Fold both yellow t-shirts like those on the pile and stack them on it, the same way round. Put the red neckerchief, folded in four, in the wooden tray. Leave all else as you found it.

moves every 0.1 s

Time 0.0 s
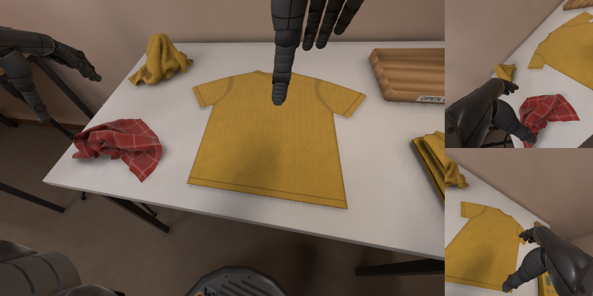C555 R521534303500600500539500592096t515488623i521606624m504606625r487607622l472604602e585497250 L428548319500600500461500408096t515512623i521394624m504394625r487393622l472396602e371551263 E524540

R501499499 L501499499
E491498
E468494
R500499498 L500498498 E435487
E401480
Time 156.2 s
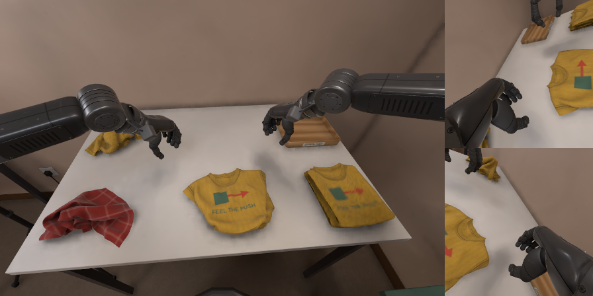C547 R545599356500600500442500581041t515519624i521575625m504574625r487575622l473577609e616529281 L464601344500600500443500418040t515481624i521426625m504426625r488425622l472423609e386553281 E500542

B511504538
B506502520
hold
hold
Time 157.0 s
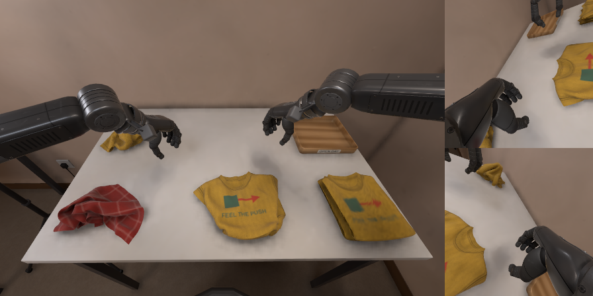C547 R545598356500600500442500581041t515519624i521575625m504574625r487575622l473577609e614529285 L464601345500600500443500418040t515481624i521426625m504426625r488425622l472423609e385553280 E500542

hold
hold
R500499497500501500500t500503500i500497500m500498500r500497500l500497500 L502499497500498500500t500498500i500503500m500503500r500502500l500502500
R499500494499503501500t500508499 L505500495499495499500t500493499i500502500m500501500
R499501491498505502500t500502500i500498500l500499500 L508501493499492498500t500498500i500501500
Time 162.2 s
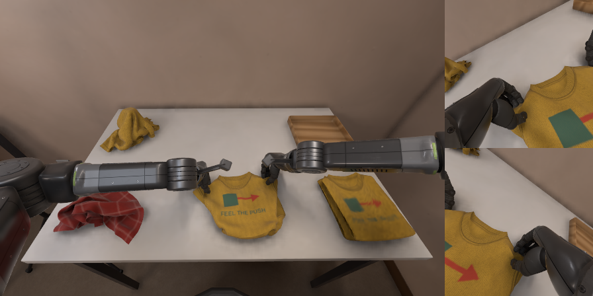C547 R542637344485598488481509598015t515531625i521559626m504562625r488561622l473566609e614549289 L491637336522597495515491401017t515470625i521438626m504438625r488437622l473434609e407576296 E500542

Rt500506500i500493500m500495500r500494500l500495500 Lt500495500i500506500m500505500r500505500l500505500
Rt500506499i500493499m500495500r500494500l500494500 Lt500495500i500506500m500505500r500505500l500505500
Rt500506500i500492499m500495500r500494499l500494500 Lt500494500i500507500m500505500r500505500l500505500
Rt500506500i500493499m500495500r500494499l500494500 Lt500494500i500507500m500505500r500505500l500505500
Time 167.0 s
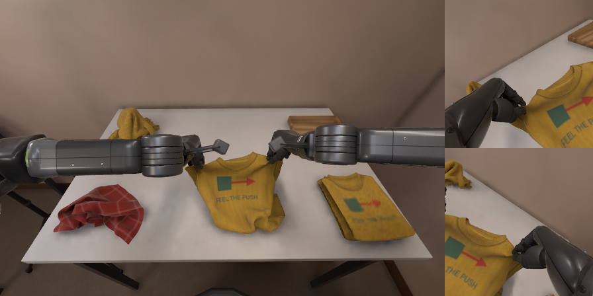C546 R541606340482598509490489599000t515542625i522553626m502550625r487547621l472549610e622540280 L487606336516598512507511401000t516461625i522447626m504451625r488453622l472451609e402561296 E500542

R499463504505502500500 L499463507505502500500e498482500
R499459506506503501500 L499459509506501500500e497480500
R500457508506503501500e501482493 L499457511506502500500
R500457509506503500500e498481495 L499457512506502500500
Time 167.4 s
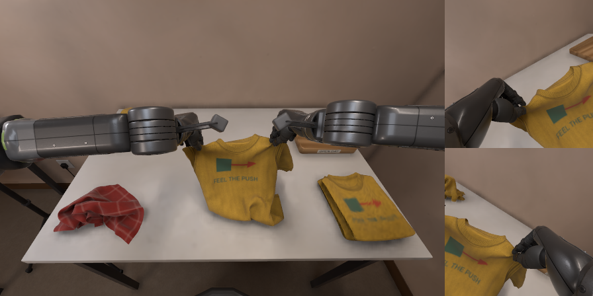C546 R541588343481597518494481598000t515543625i522553626m501550625r487547621l472549610e622533277 L487588341517597520504519402000t516461625i522447626m504450625r488453622l472451609e401553296 E500542

R500458511506503500500e496483497 L499458513506502500500
R499459511506503500500e498486497 L499459514506502500500
R499460512506503500500e496485498 L499460515506502500500
R499460513506502500500 L499460515507502500500
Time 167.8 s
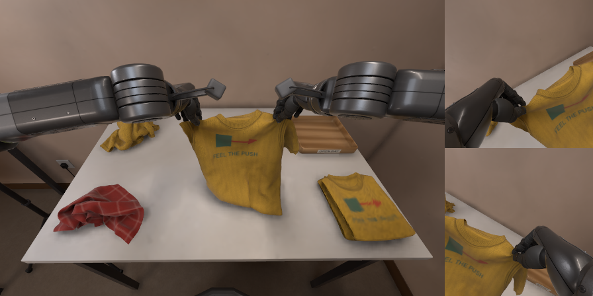C547 R540572349482595527498472596000t515543625i522553627m501550625r487547621l472549610e621527276 L487572347517595527502527404000t516461625i522447626m504450625r488453622l472451609e401545295 E500542

R499461514506502500500 L499461516507501500500
R500461515506501500500 L499461517506500500500
R500461517506501500500 L500461519506500500500
R499461519506500500500e492486501 L499461520506500500500
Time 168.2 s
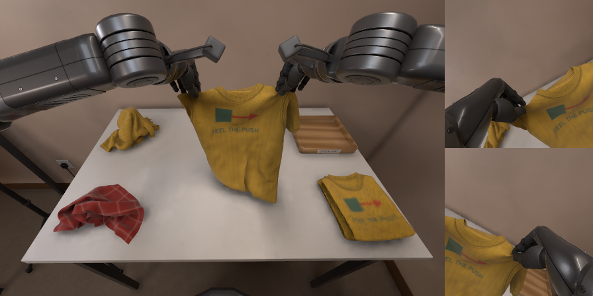C547 R540556356483592534499465594000t514543625i522553627m501550625r487547621l472549610e619522276 L487556355517592535501535406000t517461625i522447626m504450625r488453622l472451609e403540296 E500542

R499461521506500500500 L499461522506500500500
R499461523506500500500 L499462524505500500500e509483502
R500464525505500501500 L499465526505500500500
R500465527506500501500 L499465527506500500500
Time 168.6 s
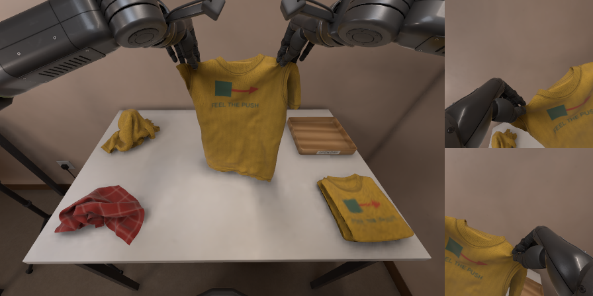C546 R540544365482590540499459591000t514543625i522553627m501550625r487547621l472549610e615518278 L486544365517590540501541409000t517461625i522447626m504450625r488453622l472451609e407535297 E500542

R500471528506500500500 L499470528506500500500
R499473529505500500500 L500472530506500500500
R499476532503500500500 L499476532
R499478534 L499478534
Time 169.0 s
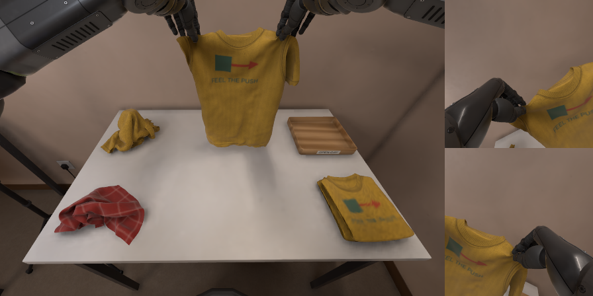C546 R540532380482587545499454589000t514543625i522553627m501550625r487547621l472549610e609516283 L486532379517587546501546411000t517460625i522447627m504450625r488453622l472451609e412532299 E500542

R499482534e476495515 L499482533
R499485530 L499486530e520492506
R500489523 L499490524
R500491516 L499491517
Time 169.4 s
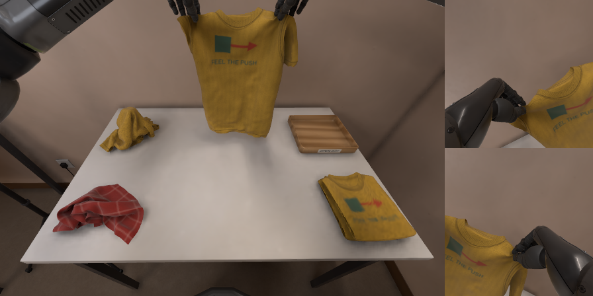C547 R540526390482587545499454589000t514543625i522553627m501550625r487547621l472549610e600513287 L486526389517587546501546411000t517460625i522447627m504450625r488453622l472451609e420527301 E500542

R500495508 L500495507
hold
R499499499501501500500 L499499499501500500500
hold
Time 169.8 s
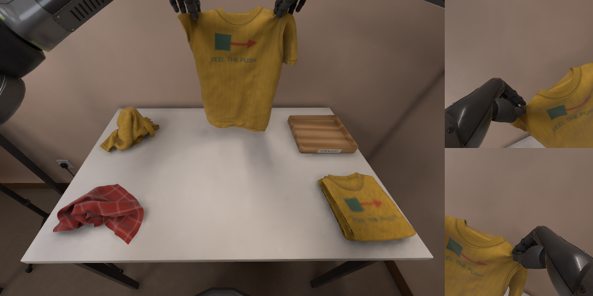C547 R540525392482587546499453588000t514543625i522553627m501550625r487547621l472549610e598514289 L486525392517587546501547412000t517460625i522447627m504450625r488453622l472451609e422527301 E500542

hold
hold
hold
hold
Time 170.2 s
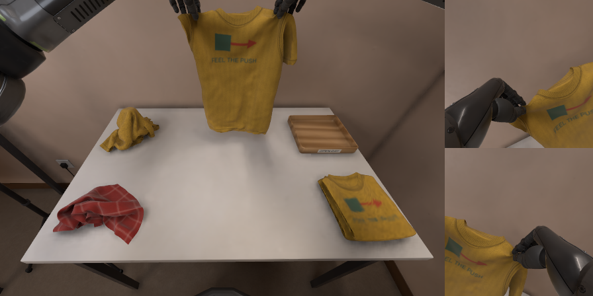C547 R540526392482587546499453588000t514543625i522553627m501550625r487547621l472549610e598514289 L486526392517587546501547412000t517460625i522447627m504450625r488453622l472451609e422527301 E500542

hold
hold
hold
hold
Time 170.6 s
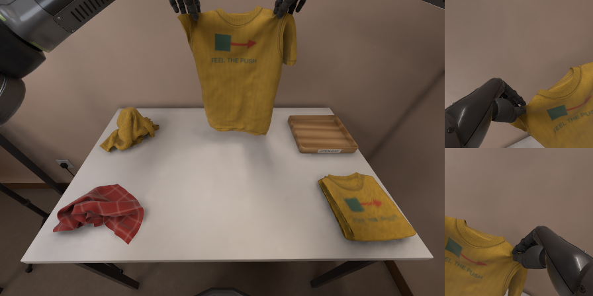C547 R540526392482587546499453588000t514543625i522553627m501550625r487547621l472549610e598514289 L486526392517587546501547412000t517460625i522447627m504450625r488453622l472451609e422528301 E500542

hold
hold
hold
hold
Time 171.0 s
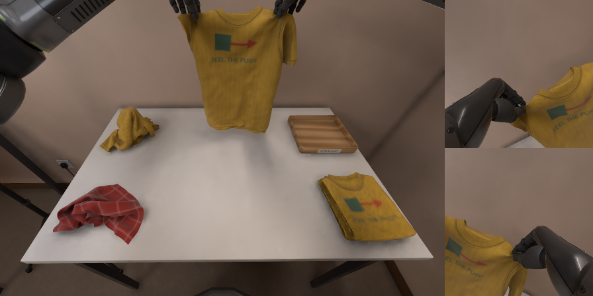C547 R540526392482587546499453588000t514543625i522553627m501550625r487547621l472549610e598514289 L486526392517587546501547412000t517460625i522447627m504450625r488453622l472451609e422528301 E500542

hold
hold
hold
hold
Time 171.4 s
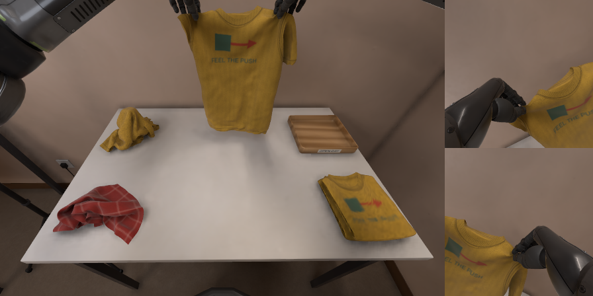C547 R540526392482587546499453588000t514543625i522553627m501550625r487547621l472549610e598514289 L486526392517587546501547412000t517460625i522447627m504450625r488453622l472451609e422528301 E500542

hold
hold
hold
hold
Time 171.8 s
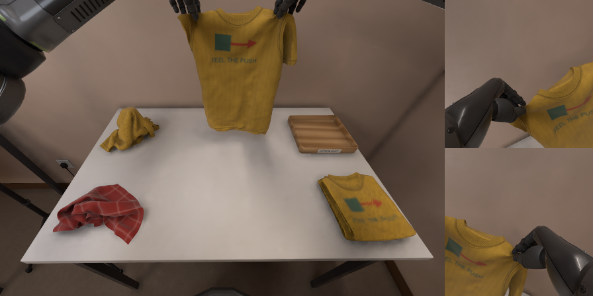C547 R540526392482587546499453588000t514543625i522553627m501550625r487547621l472549610e598514289 L486526392517587546501547412000t517460625i522447627m504450625r488453622l472451609e422528301 E500542

hold
hold
hold
hold
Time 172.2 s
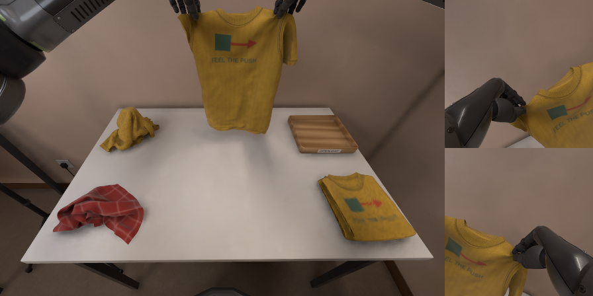C547 R540526392482587546499453588000t514543625i522553627m501550625r487547621l472549610e598514289 L486526392517587546501547412000t517460625i522447627m504450625r488453622l472451609e422528301 E500542

hold
hold
hold
hold
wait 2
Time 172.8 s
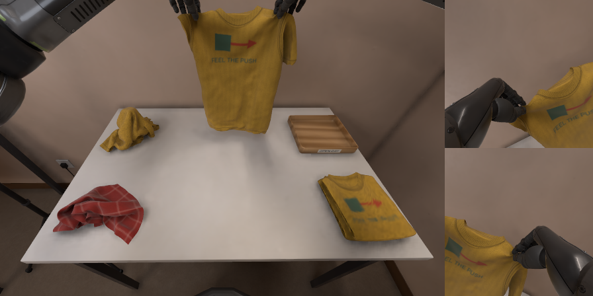C547 R540526392482587546499453588000t514543625i522553627m501550625r487547621l472549610e598514289 L486526392517587546501547412000t517460625i522447627m504450625r488453622l472451609e422528301 E500542

hold
hold
R500505480496500500500 L500505480496500500500
R500514458492500500500 L500514458492500500500
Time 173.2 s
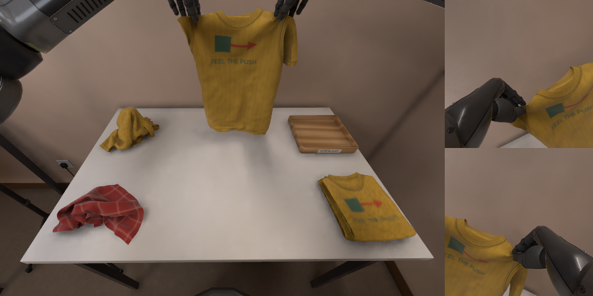C547 R540528388482588543499456590000t514543625i522553627m501551625r487547621l472549610e599513287 L486527387517589543501544410000t517460625i522447627m504450625r488453622l472451609e421528301 E500542

R501528433490500500500e534499474 L500528433490500500500e469506487
R501541417490500500500e539503468 L500541418490500500500e463510486
R501558409490500500500e541511467 L500559409490500500500e463517485
R500573409489499499500e537520472 L501573408489500500500e469524488
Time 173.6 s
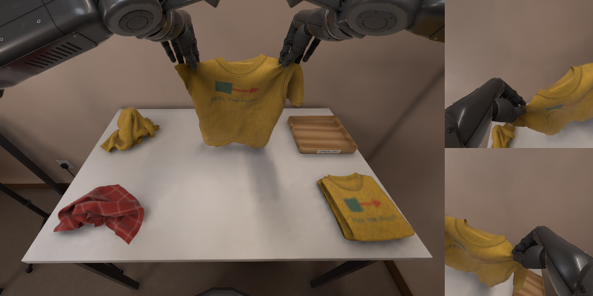C546 R540547356482593532500467594000t514543625i522553627m501551625r487547621l472549610e615516277 L487547355517593532501533406000t517461625i522447626m504450625r488453622l472451609e407532297 E500542

R500587410488499499500e532527478 L501587410488500501500e476530492
R501601412488500499500e526533487 L500600412488500501500e485538498
R501601421488500500500e517535497 L500606417488500501500e493544503
R499569447491500500500 L500604426487501500500e502551504
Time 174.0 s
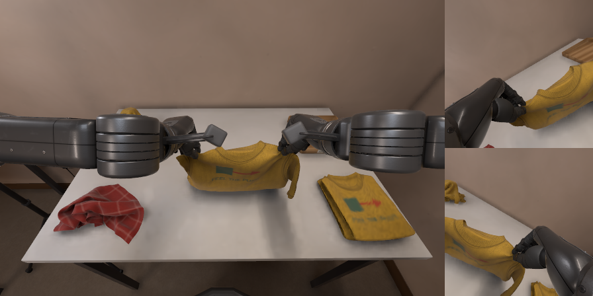C546 R541585322482597518499482598000t514543625i522554627m501551625r487547621l472549610e625528271 L487587321517597518501518402000t516461625i522447626m504450625r488453622l472451609e400547295 E500542

R499528478 L500570452491501500500e504538504
L499531479495500500500
hold
L500499499
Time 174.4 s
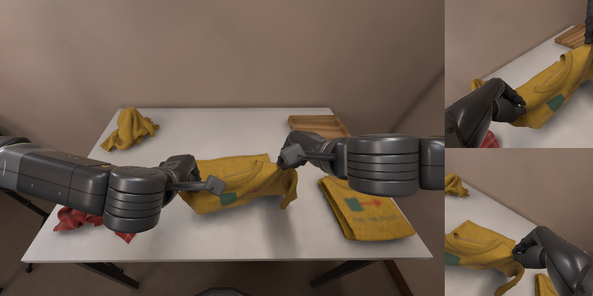C547 R541588320483597516499483599000t514543625i522554627m501551625r487547621l472549610e626530271 L487599312517598512501512401000t516461625i522447626m504451625r488453622l472451609e401556296 E500542

hold
hold
hold
hold
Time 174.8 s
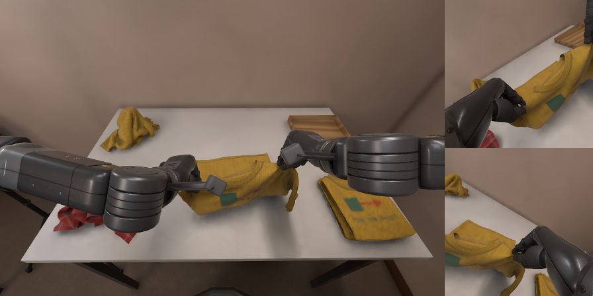C547 R541588320483597516499484599000t514543625i522554627m501551625r487547621l472549610e626530271 L487599312517598512501512401000t516461625i522447626m504451625r488453622l472451609e401556296 E500542

hold
hold
hold
hold
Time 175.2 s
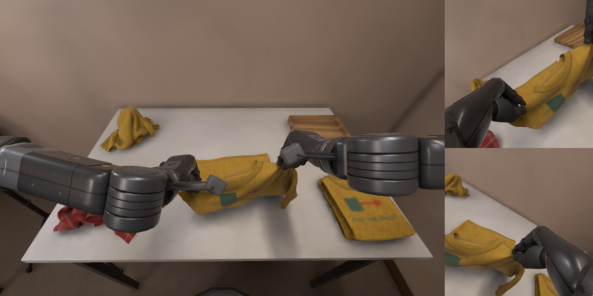C547 R541588320483597516499484599000t514543625i522554627m501551625r487547621l472549610e626530271 L487599312517598512501512401000t516461625i522447626m504451625r488453622l472451609e401556296 E500542

hold
hold
hold
hold
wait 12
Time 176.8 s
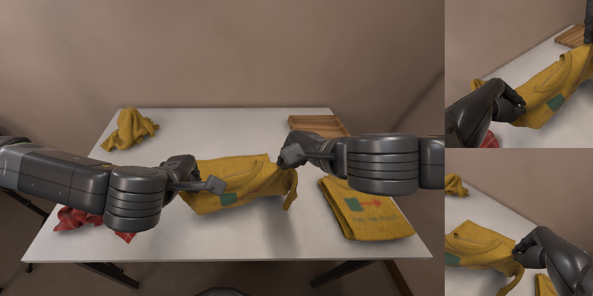C547 R541588320483597516499484599000t514543625i522554627m501551625r487547621l472549610e626530271 L487599312517598512501512401000t516461625i522447626m504451625r488453622l472451609e401556296 E500542

hold
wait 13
R500497502 L499494503501500500500
R499493505501500500500 L499488508
R499489509502500500500 L499481514503500500500
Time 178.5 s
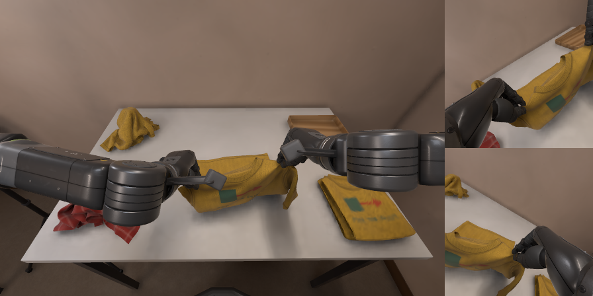C547 R541587321483597517499483599000t514544625i522554627m501551625r487547621l472549610e625530271 L487596314517598513501513401000t516461625i522447626m504451625r488453622l472451609e401555296 E500542

R499485512503499500500 L500476519504500500500
R500482516504499500500 L499470524505501500500
R500478519505500500500 L499466527505500500500
R499477520504500500500 L499465528506500500500e497480497
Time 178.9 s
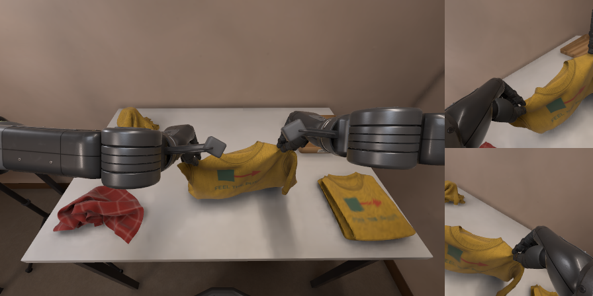C547 R541581327483596521498478598000t514544625i522554627m501551625r487547621l472549610e625529271 L487586323517597519501519402000t516461625i522447626m504451625r488453622l472451609e400550295 E500542

R499476522504500500500 L500465529506500500500
R499476523505500500500 L499466529506500500500
R499475524505500500500e495490502 L499466529506500500500
R499473525505500501500e494490502 L499465530506500500500
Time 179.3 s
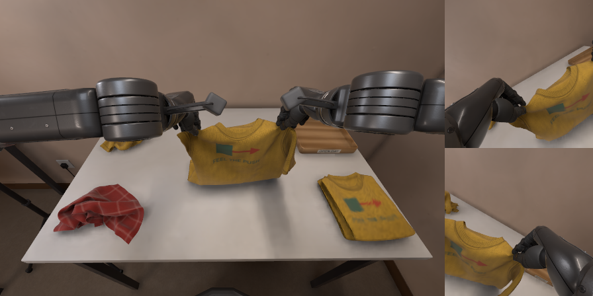C546 R540570339483595527498472596000t514544625i522554627m501551625r487547621l472549610e623526272 L487571337516595527501527404000t516460625i522447627m504451625r488453622l472451609e400543294 E500542

R499473525505500500500e494491503 L499466530506500499500
R499470526506500500500e493491504 L499465530506500499500
R499467527506500500500 L499464530507500500500
R500464528507500500500 L499462529507500500500
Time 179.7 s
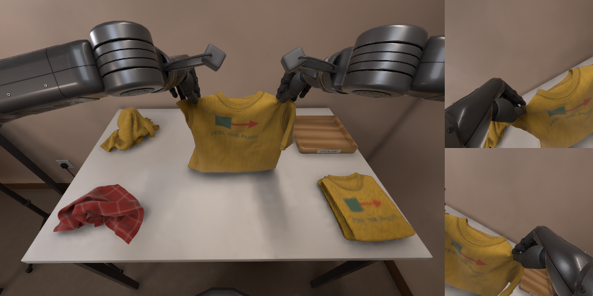C546 R540560349482593533498466594000t514544625i522554627m501551625r487547621l472549610e620522273 L487559349517593534501534406000t516460625i522447627m504451625r488453622l472451609e402539295 E500542

R500463529507500500500 L499463529507500500500
R500462531507500500500 L499463530507500500500
R499464532506500500500e487489508 L500465531507500500500e509488503
R499466533507500500500e486490509 L499468532507500500500e510489503
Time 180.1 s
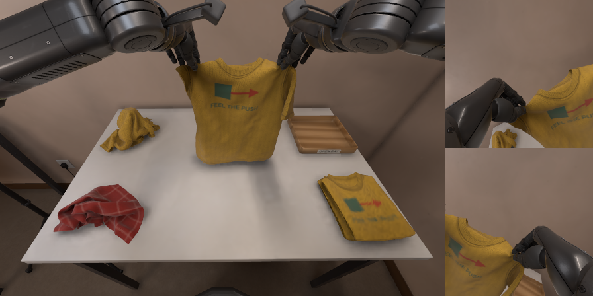C547 R540543364482589542498457590000t514544625i522554627m501551625r487547621l472549610e616518276 L487543363516589543500543410000t516460625i522447627m504450625r488453622l472451609e405534296 E500542

R499471533507501500500e486493511 L499473532507500500500e510493504
R499477535506501501500e484496514 L499479534506500500500e512497505
R499482537504500501500e483498515 L499483537505500499500e514498508
R500488539503500500500e481500517 L499488539e517500509
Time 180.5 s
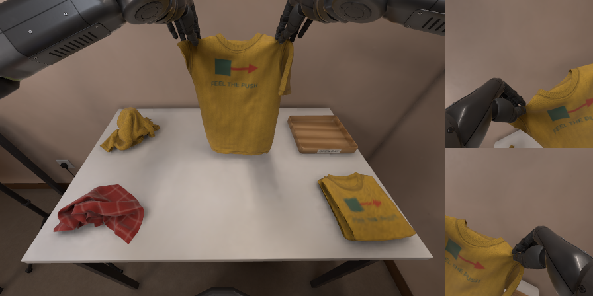C547 R540536377482586547499452587000t514544625i522554627m501551625r487547621l472549610e610515281 L486536376517586548500549413000t516460625i522447627m504450625r488453622l472451609e410532298 E500542

R500489541e478500519 L499489540e520499510
R499490543e474501521 L499490542501500500500e524498510
R499491543e471503522 L499491543e527498511
R499494540e470506523 L499494541e528499511
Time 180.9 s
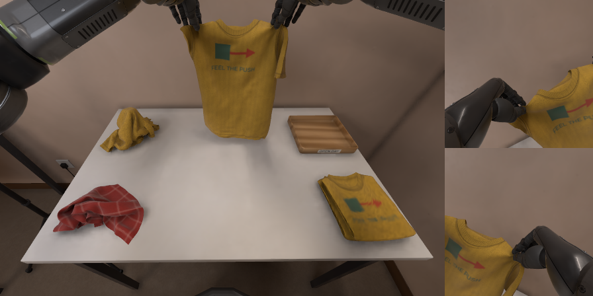C547 R540532396482586548498451587000t514544625i523554627m501551625r487547621l472549610e599516289 L486531395517586548500549413000t516460625i522447627m504450625r488453622l472451609e420530302 E500542

R500495536e472507520 L499496536
R500496528 L500497528
R500497519 L500498519
R499498509 L500498509
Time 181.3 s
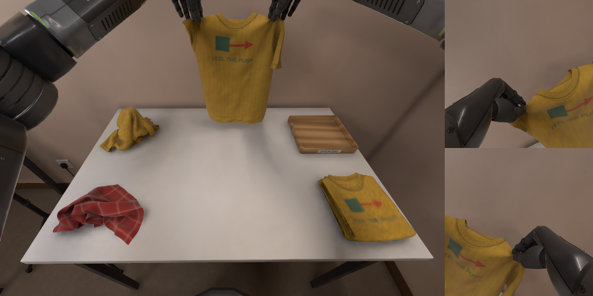C547 R540531406482586548498451587000t514544625i523554627m501551625r487547621l472549610e590518295 L486531406517586549500549413000t516460625i522447627m504450625r488453622l472451609e429530304 E500542

hold
hold
hold
hold
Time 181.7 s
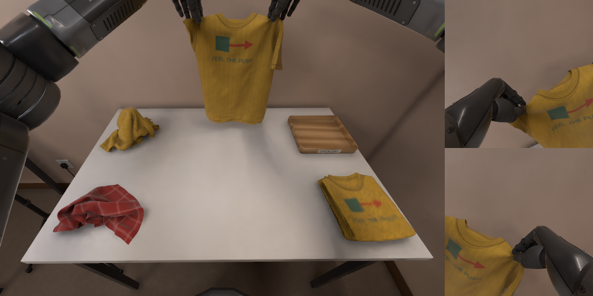C547 R540531407482585549499450587000t514544625i523554627m501551625r487547621l472549610e589519296 L486531407517585549500550413000t516460625i522447627m504450625r488453622l472451609e430530305 E500542

hold
hold
hold
hold
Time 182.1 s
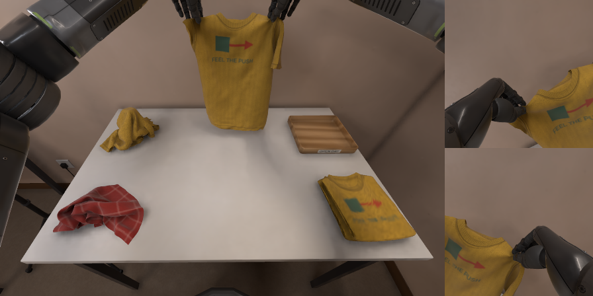C547 R540531407482585549499450587000t514544625i523554627m501551625r487547621l472549610e589519296 L486531407517585549500550413000t516460625i522447627m504450625r488453622l472451609e430530305 E500542

hold
hold
hold
hold
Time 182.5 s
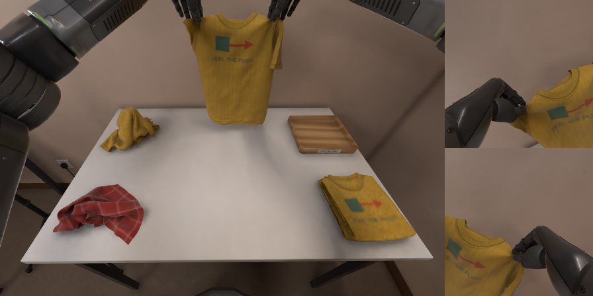C547 R540531407482585549499450587000t514544625i523554627m501551625r487547621l472549610e589519296 L486531407517585549500550413000t516460625i522447627m504450625r488453622l472451609e430530305 E500542

hold
hold
hold
hold
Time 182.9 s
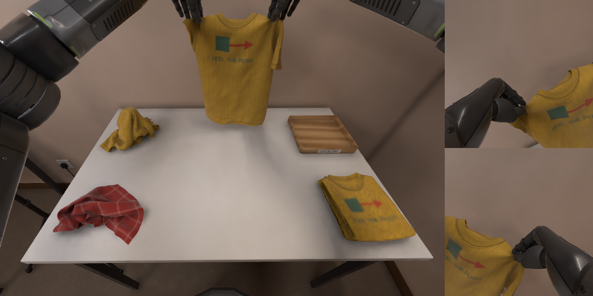C547 R540531407482585549499450587000t514544625i523554627m501551625r487547621l472549610e589519296 L486531407517585549500550413000t516460625i522447627m504450625r488453622l472451609e430530305 E500542

hold
hold
hold
R500505480495500500500 L500506480495500500500
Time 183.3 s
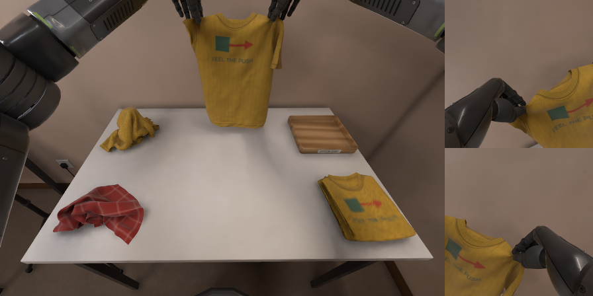C547 R540531407482586549499450587000t514544625i523554627m501551625r487547621l472549610e589519296 L486531406517586549500549413000t516460625i522447627m504450625r488453622l472451609e430530305 E500542

R500514460490500500500 L500514460491500500500
R500526440489500500500e537494476 L500527440489500500500e463507490
R500537431490500500500e540497473 L500537431490500500500e459511488
R501557430490500500500e540507475 L499558431490500500500e460520488
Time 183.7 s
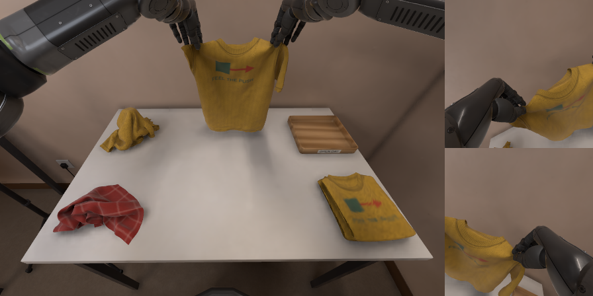C547 R540543384482591537499463593000t514544625i523554627m501551625r487547621l472549610e602517288 L486543383517591537501538407000t516460625i522447627m504450625r488453622l472451609e417533301 E500542

R501579435489500500500e535520483 L499579435489500500500e465531490
R500597436487500499500e531529488 L500597436487500500500e471540491
R500601432487499500500e527533491 L501600432487500500500e475542491
R500599424488499500500e524535491 L500598424488500500500e479542489
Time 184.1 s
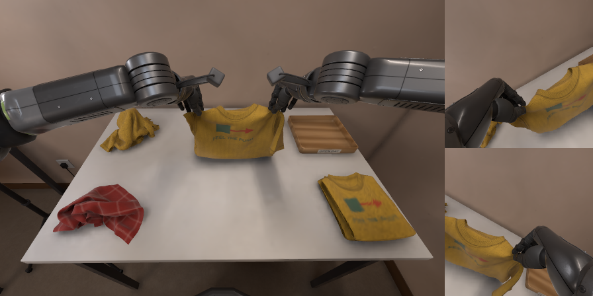C547 R540581357482596522499477597000t514544625i523554627m501551625r487547621l472549610e616526282 L487581356517596523501523403000t516460625i522447627m504451625r488453622l472451609e404547297 E500542

R501595417488500500500e521538492 L500594417488500500500e484542489
R500587415488500500500e515539495 L501588415488500500500e491543491
R500577420488500500500e510538498 L501578420488500500500e496542492
R500564430488499499500e506533500 L500565429488501500500e499538492
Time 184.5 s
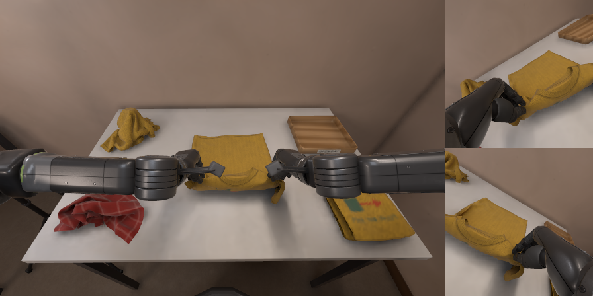C546 R541615324482598507499493600000t514544625i523554627m501551625r487547621l472549610e622542280 L487615324517598508501508400000t516460625i522447627m504451625r488453622l472451609e399564294 E500542

R500552439488499499500e503528500 L500553438488501500500e501532493
R500539450489500500500e501521501 L500540450488500500500e503525495
R500528461489500500500 L501528461488500500500e503518496
R500520472488500500500 L500520472488500500500e501511497
